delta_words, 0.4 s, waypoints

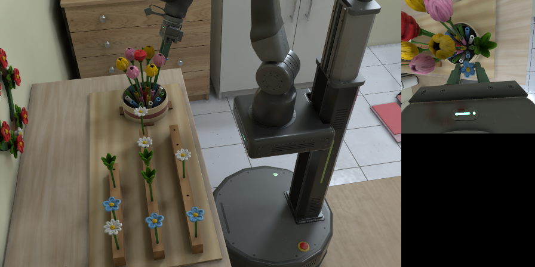R -136 869 1277, -29 87 -40, -22 35 91, 34. Base. Camera 1030, 0 69 72, 100 0 0

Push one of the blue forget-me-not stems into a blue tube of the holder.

R left 1 tipaway 0 open 16 B500500500
